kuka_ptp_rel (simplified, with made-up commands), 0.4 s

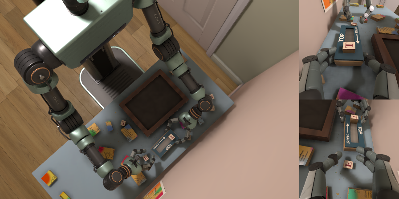R joints 21 13 72 59 -89 -13, 556 -173 53, 11 72 -68, 97 6 23, 34, tips 0 -26 146, 12 25 146, -12 26 146. L joints 31 -5 45 58 -78 -10, 572 -15 26, 4 -87 -49, -100 -4 -1, 59, tips 0 39 146, 12 -37 146, -12 -38 146. Torso joints 756. Base. Camera 523 -128 1361, -12 11 -99, 68 73 0

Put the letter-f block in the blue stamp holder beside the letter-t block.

R: PTP_REL {A1 -0.69, A2 1.48, A3 -0.95, A4 1.51, A5 2.01, A6 -0.02}
L: PTP_REL {A1 0.03, A2 0.00, A3 -0.07, A4 0.00, A5 0.02, A6 -0.02}
L: GRIP(44.5)
